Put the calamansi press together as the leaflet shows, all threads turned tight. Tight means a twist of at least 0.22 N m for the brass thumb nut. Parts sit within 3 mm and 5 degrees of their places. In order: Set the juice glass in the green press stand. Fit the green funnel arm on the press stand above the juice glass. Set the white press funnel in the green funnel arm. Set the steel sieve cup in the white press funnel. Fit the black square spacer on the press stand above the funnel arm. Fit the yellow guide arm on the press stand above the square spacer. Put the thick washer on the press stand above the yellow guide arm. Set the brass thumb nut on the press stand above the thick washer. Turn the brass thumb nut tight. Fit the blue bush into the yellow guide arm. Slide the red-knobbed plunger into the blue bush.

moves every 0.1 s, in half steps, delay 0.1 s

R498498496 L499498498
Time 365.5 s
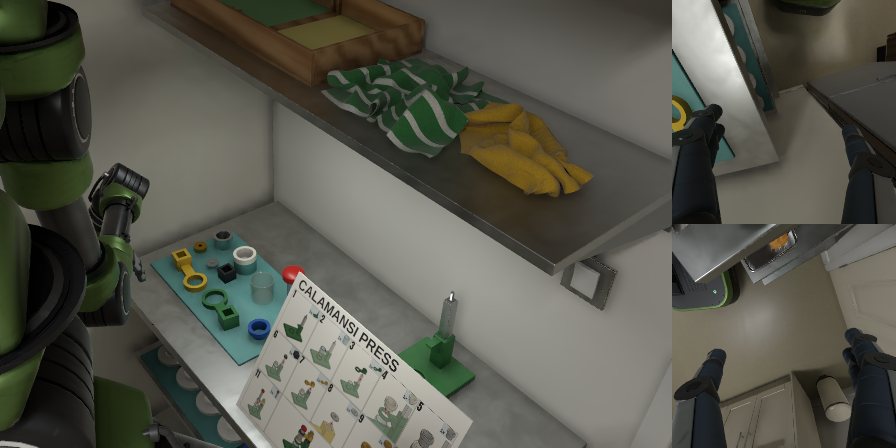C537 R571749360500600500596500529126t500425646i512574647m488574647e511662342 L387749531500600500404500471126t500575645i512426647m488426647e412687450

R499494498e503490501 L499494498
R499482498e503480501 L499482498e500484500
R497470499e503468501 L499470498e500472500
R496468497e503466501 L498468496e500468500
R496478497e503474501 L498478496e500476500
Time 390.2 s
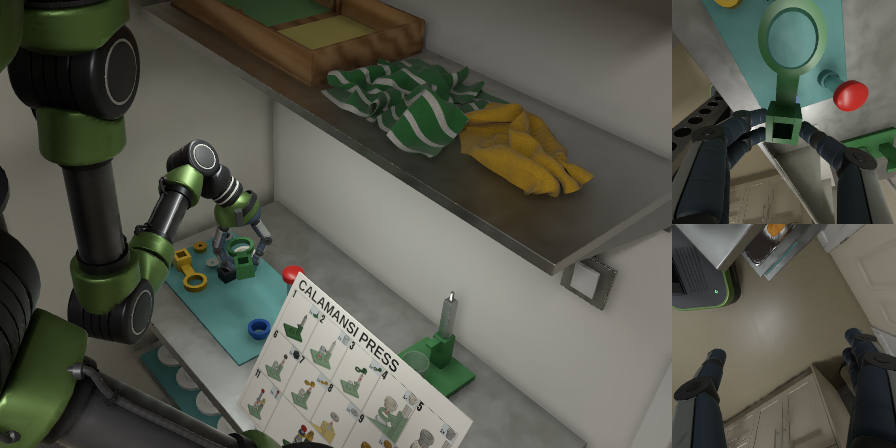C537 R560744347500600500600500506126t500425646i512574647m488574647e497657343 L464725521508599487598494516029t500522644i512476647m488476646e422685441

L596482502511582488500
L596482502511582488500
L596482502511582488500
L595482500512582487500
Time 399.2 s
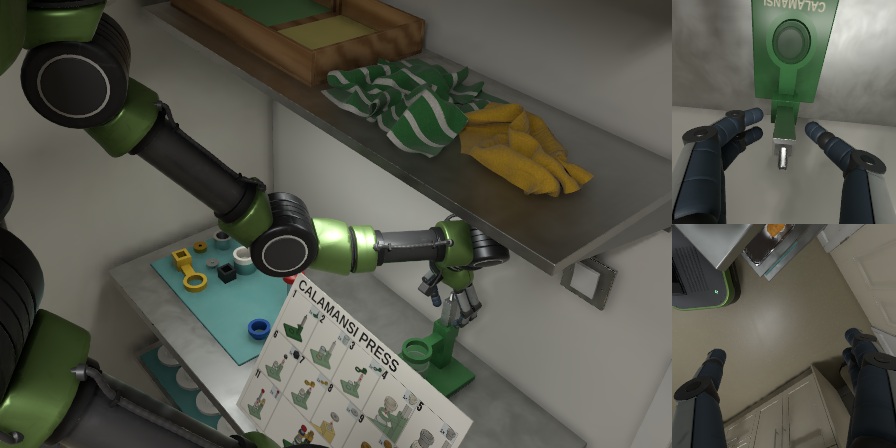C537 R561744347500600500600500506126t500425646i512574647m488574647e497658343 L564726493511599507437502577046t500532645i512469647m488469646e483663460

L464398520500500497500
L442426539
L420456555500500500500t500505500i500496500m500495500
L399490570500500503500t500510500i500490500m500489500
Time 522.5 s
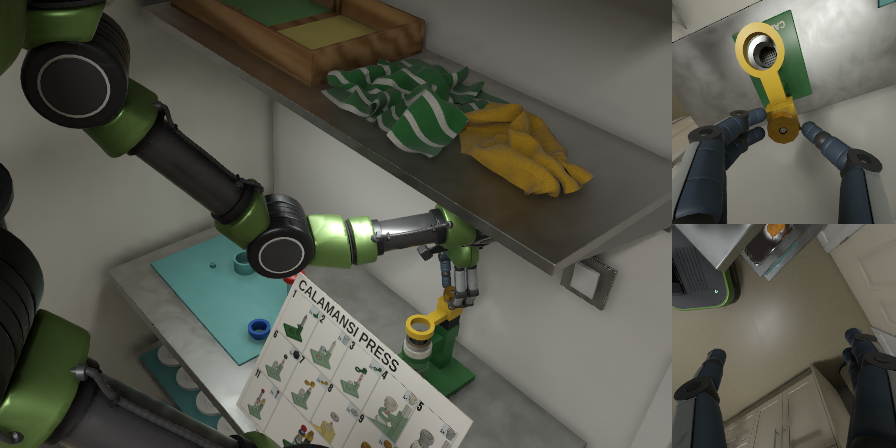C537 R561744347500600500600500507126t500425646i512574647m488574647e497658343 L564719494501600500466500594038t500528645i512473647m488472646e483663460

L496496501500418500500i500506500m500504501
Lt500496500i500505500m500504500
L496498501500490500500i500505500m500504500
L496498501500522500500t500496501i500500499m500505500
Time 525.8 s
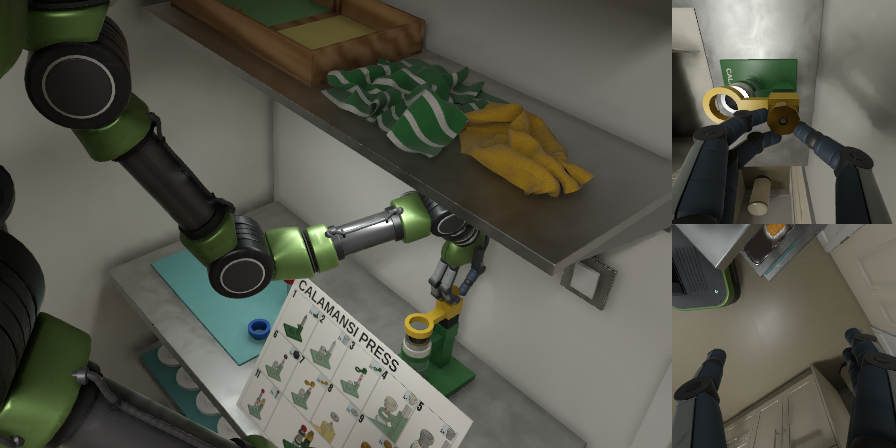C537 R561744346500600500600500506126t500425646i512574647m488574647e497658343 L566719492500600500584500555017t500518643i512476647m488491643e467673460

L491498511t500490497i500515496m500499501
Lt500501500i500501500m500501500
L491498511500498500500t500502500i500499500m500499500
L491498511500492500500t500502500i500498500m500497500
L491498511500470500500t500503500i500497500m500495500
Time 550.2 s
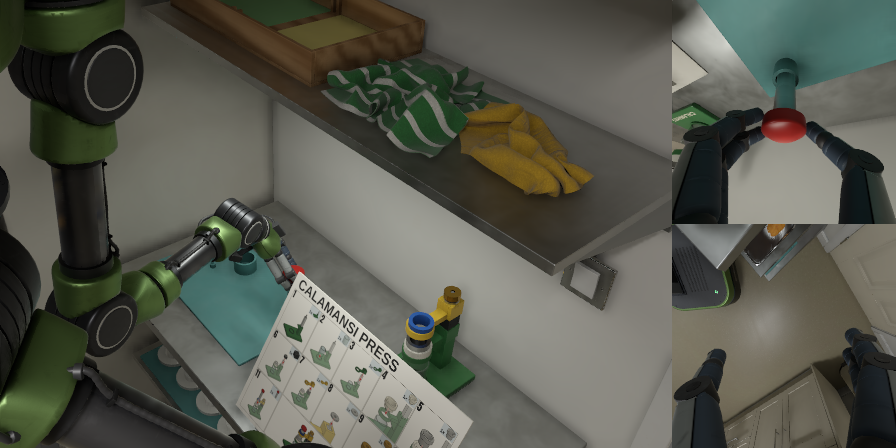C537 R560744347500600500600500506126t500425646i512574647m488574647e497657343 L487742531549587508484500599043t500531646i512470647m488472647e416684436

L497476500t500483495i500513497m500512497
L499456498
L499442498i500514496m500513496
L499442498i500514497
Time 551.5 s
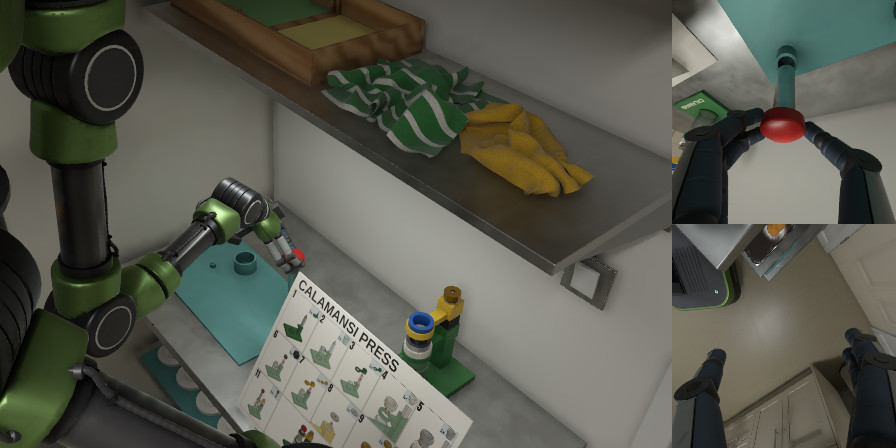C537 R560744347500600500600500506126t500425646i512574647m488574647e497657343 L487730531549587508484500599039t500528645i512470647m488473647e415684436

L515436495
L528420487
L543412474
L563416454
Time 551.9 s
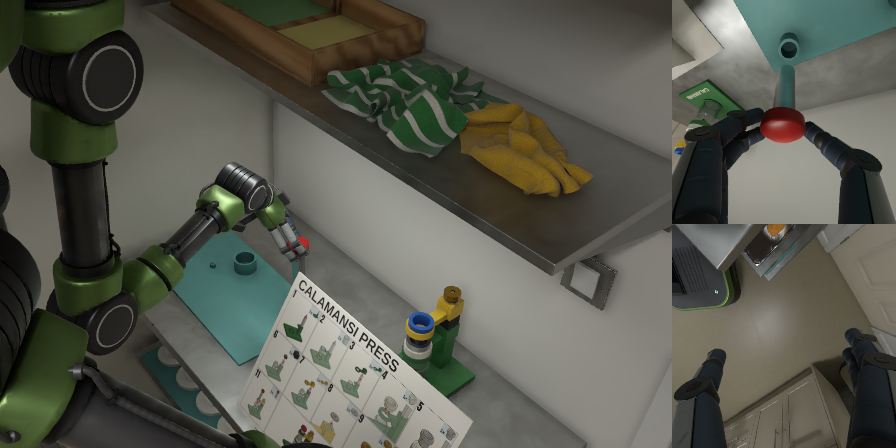C537 R560744347500600500600500506126t500425646i512574647m488574647e497657343 L490720530549587508484500599039t500528645i512470647m488473647e416684437

L579424438
L588436428
L593442424
L594446422
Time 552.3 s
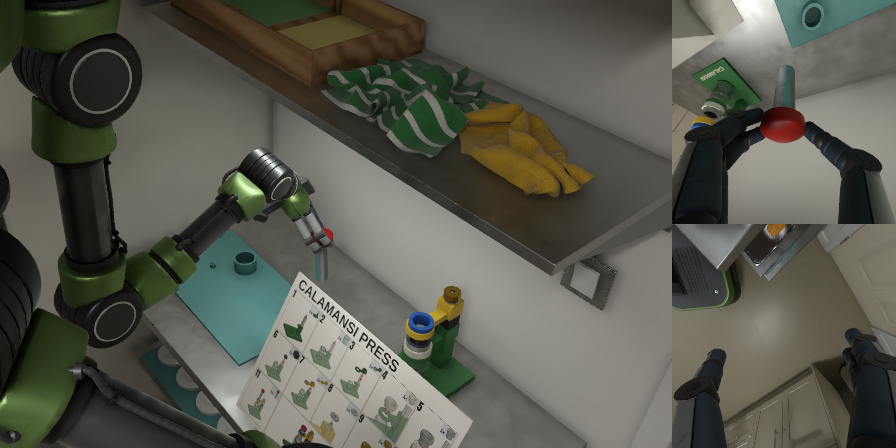C537 R560744347500600500600500506126t500425646i512574647m488574647e497657343 L505707519549587509484499599039t500528645i512470647m488473647e418685443

L594448420
L596450418
L596452415
L593460412
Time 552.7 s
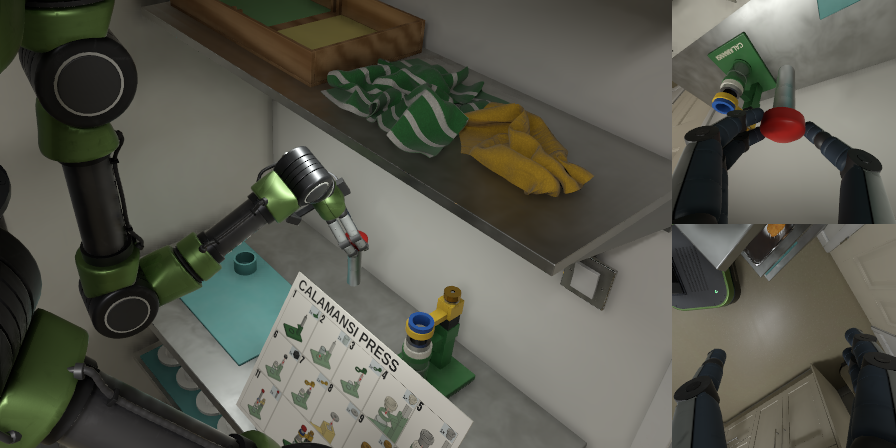C537 R560744347500600500600500506126t500425646i512574647m488574647e497657343 L519700508549587509484499599039t500528645i512470647m488473647e423685448

L592468408
L590480405
L587486405
L575494412
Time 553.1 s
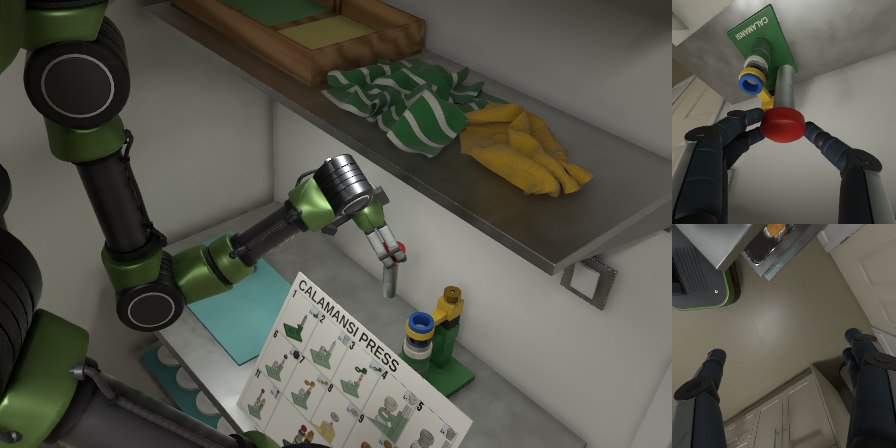C537 R561744347500600500600500506126t500425646i512574647m488574647e497657343 L535696494549587509484499599039t500528645i512470647m488473647e433684451

L561498424
L543500442
L527500461
L513498478
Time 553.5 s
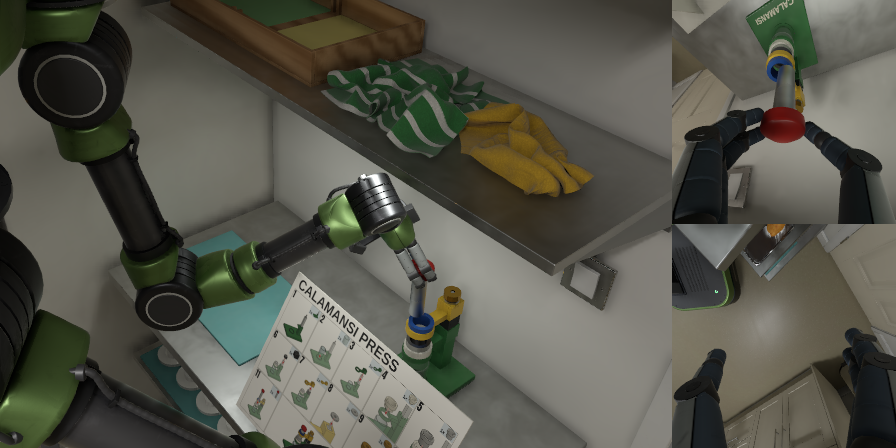C537 R561744347500600500600500506126t500425646i512574647m488574647e497658343 L546696482549587509484499599039t500528645i512470647m488473647e442683451

hold
hold
hold
L501500502498500501500
L505502503498500504500
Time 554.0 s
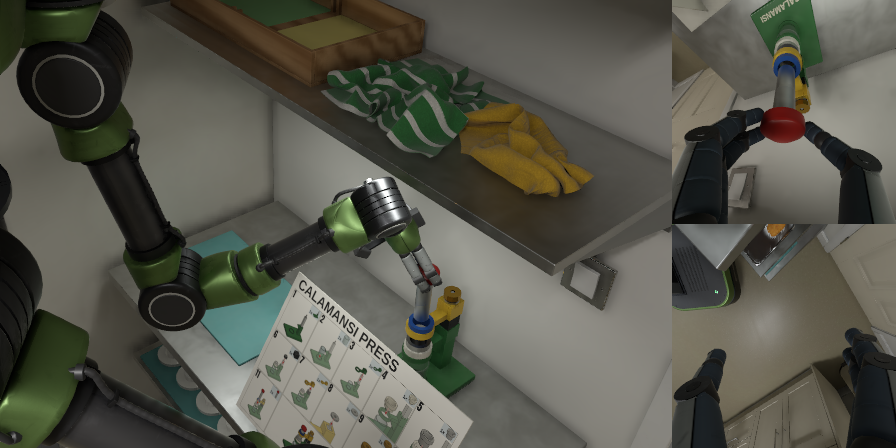C537 R560744347500600500600500506126t500425646i512574647m488574647e497658343 L547696481549587508484500599039t500528645i512470647m488473647e444683450

L507506505497500505500
L505510503497500505500
L501512502
L498512501
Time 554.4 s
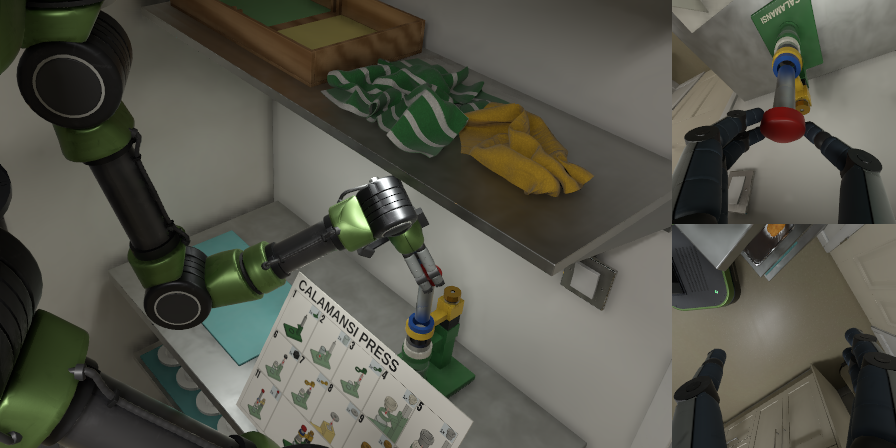C537 R561744347500600500600500506126t500425646i512574647m488574647e497657343 L549698481547588507484501599039t500528645i512470647m488473647e446682451

L497510500
L497510500
hold
hold
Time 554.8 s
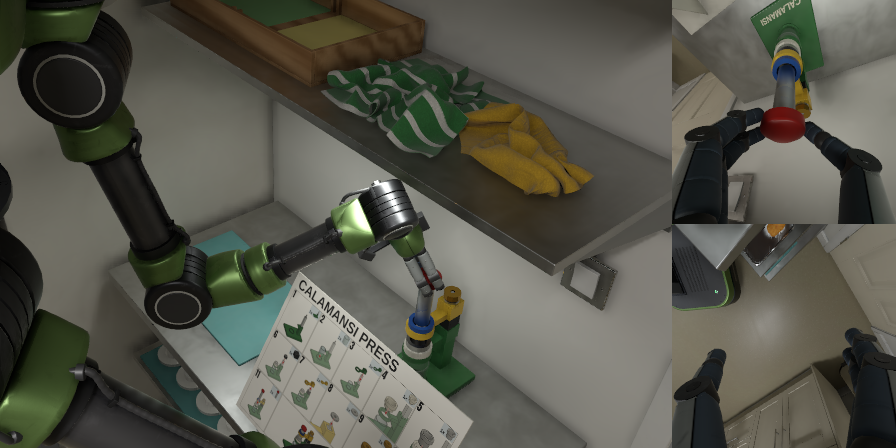C537 R561744347500600500600500506126t500425646i512574647m488574647e497658343 L549699481546588507484501599039t500528645i512470647m488473647e446682451

hold
hold
L496506498
L494516500
L494532500
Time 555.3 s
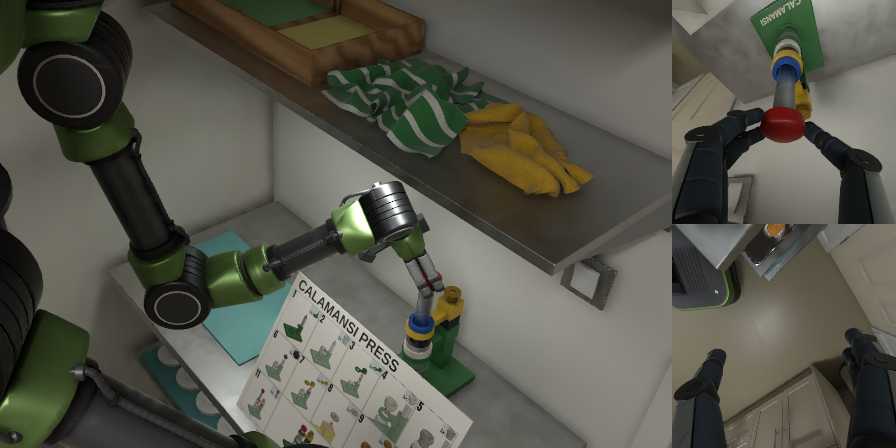C537 R561744347500600500600500506126t500425646i512574647m488574647e497658343 L549701481546588507484501599039t500528645i512470647m488473647e445682451

L494544500
L494548500
L496544498
L496540498
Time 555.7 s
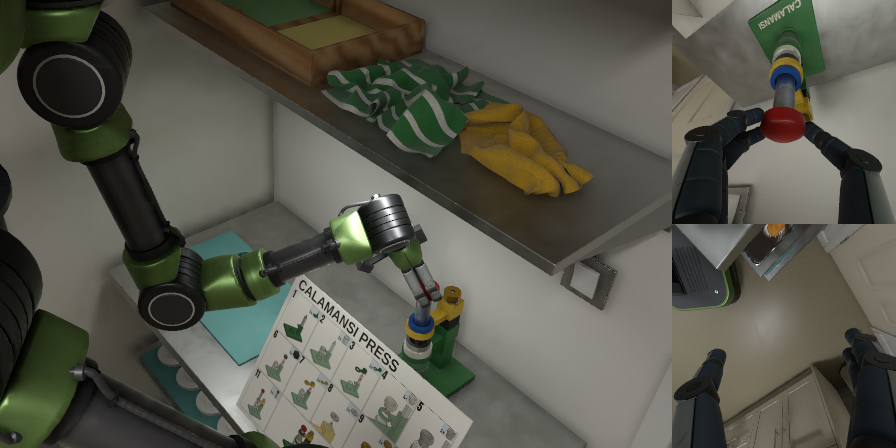C537 R560744347500600500600500506126t500425646i512574647m488574647e497658343 L548707481546588507484501599039t500528645i512470647m488473647e443683451

L496540498
L496540498
L497538500
L497530500
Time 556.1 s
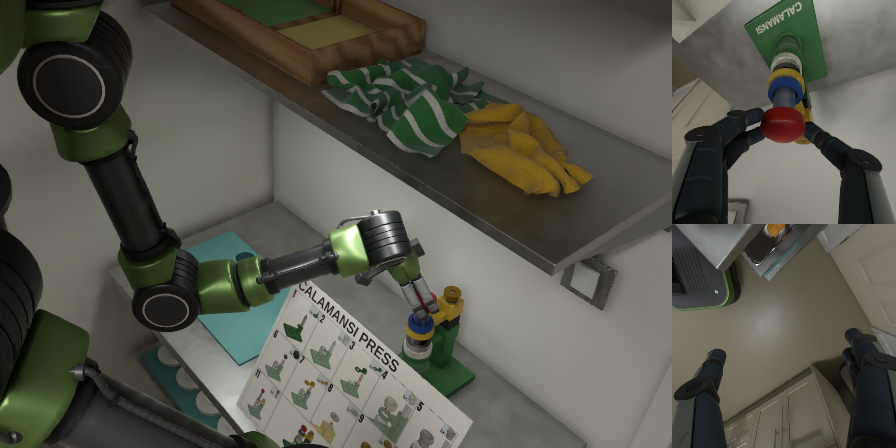C537 R561744347500600500600500506126t500425646i512574647m488574647e497658343 L548715481546588507484501599039t500528645i512470647m488473647e441683450

L497522500
hold
hold
hold
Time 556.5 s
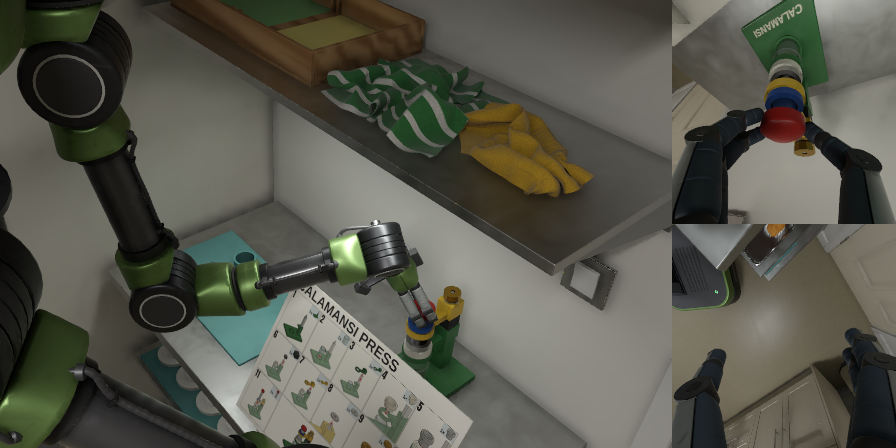C537 R561744347500600500600500506126t500425646i512574647m488574647e497658343 L548718481547588507484501599039t500528645i512470647m488473647e440683450

L497500500t500489497i500511497m500510497
Lt500496499i500504499m500503499
L497498500t500501500i500499500m500499500
L497496500t500502500i500498500m500498500
L497488500t500503500i500497500m500497500
L497478500t500504500i500496500m500496500
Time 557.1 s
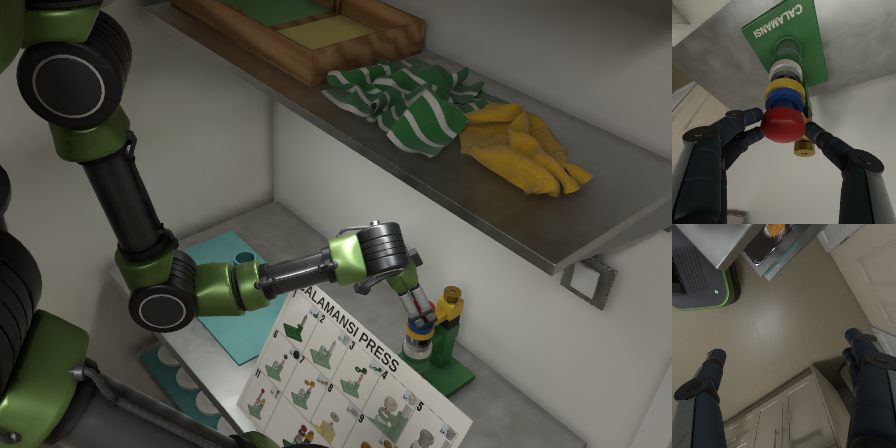C537 R561744347500600500600500506126t500425646i512574647m488574647e497657343 L548718481546588507484501599044t500531645i512468647m488471647e440683450

L497458500t500506500i500495500m500494500
L497442500i500497500
L494430505500502500500
L490430513501504502500
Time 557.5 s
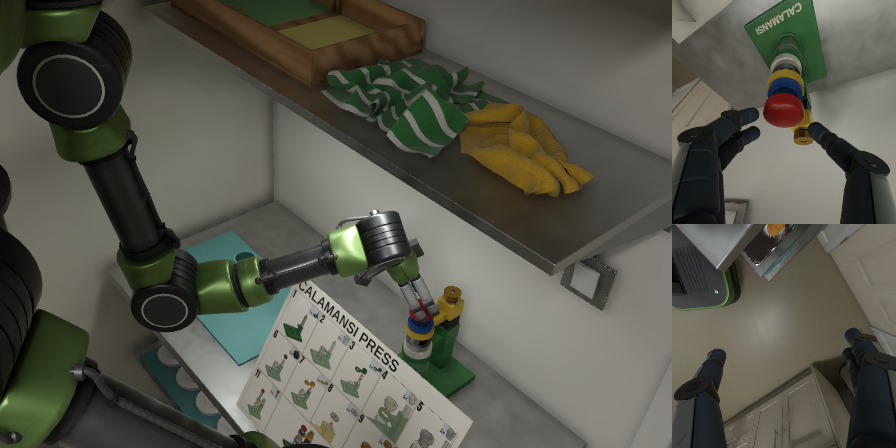C537 R560744347500600500600500506126t500425646i512574647m488574647e497657343 L548710481547588507484501599054t500536645i512465647m488465647e441683450

L478446532500508503500
L462466551501512504500
L446484572501518504500
L435492590502522506500t500504500i500496500m500495500
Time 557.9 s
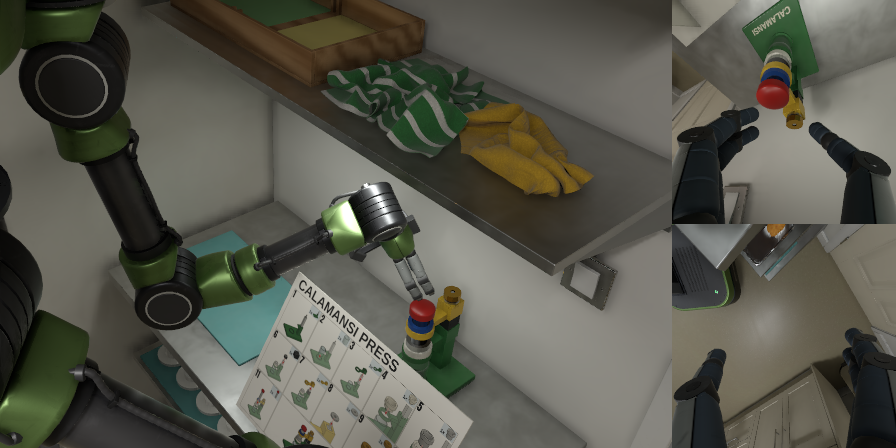C537 R561744347500600500600500506126t500425646i512574647m488574647e497657343 L543704488545589504490501600054t500536645i512465647m488465647e440683452

L428496601501526507500t500508500i500492500m500492500
L425498606501526507500i500493500
L426498605501526504500
L429498602501526504500
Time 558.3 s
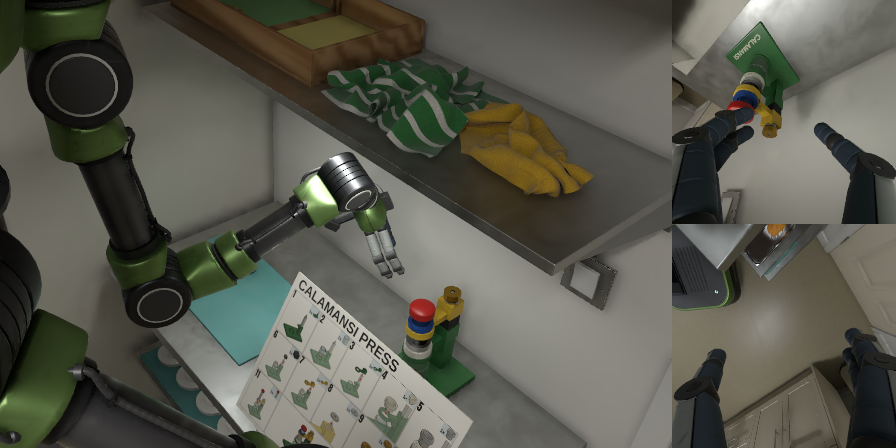C537 R560744347500600500600500506126t500425646i512574647m488574647e497657343 L531703504542591497505501600069t500544645i512458647m488458647e434684453

L436498589500522503500
L446496575500520503500
L459496553501514502500
L473498536
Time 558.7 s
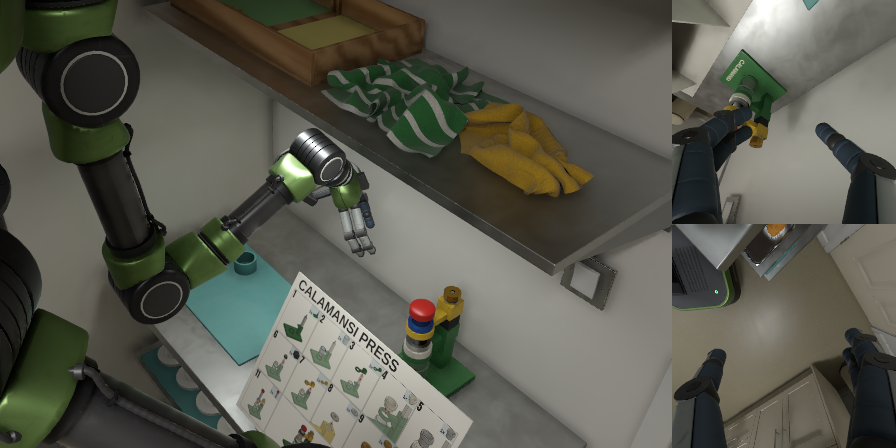C537 R560744347500600500600500506126t500425646i512574647m488574647e497657343 L522703517540591492517501599070t500544645i512457647m488457647e433684455

L484498519501504502500
hold
hold
hold
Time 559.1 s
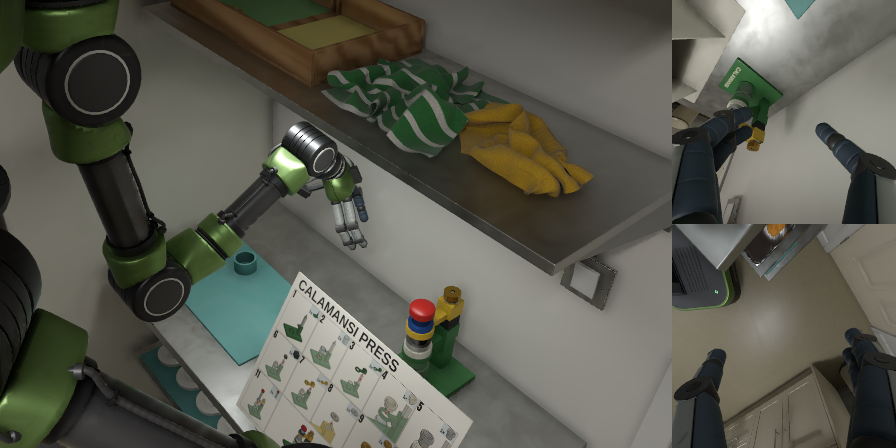C537 R560744347500600500600500506126t500425646i512574647m488574647e497657343 L520703520539592492519501598070t500544645i512457647m488457647e433684456

hold
hold
L497500497
hold
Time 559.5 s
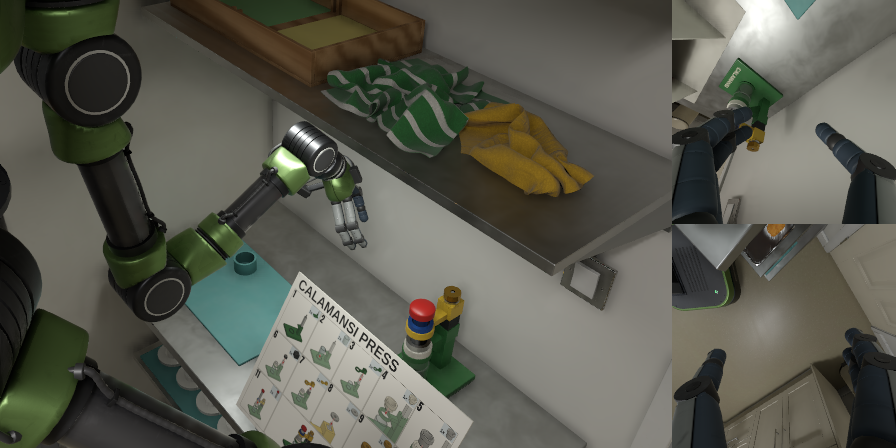C537 R560744347500600500600500506126t500425646i512574647m488574647e497657343 L520703520539592492518501598070t500544645i512457647m488457647e433684456

hold
hold
hold
hold
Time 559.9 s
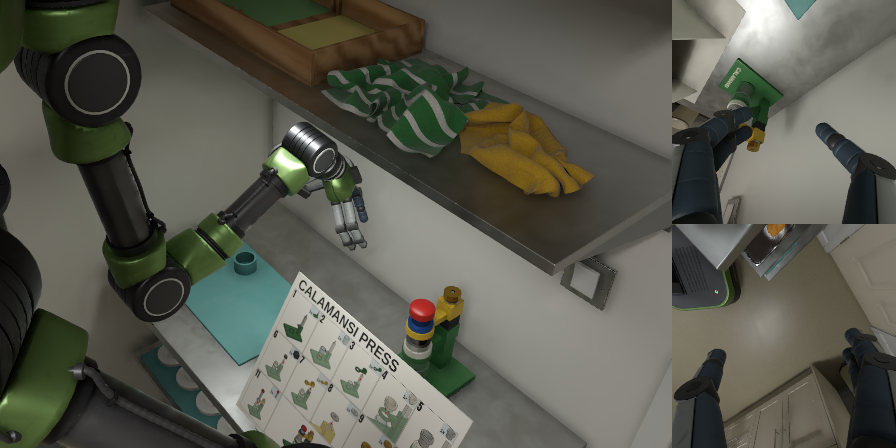C537 R560744347500600500600500506126t500425646i512574647m488574647e497657343 L520703520539592492518501598070t500544645i512457647m488457647e433684456

done
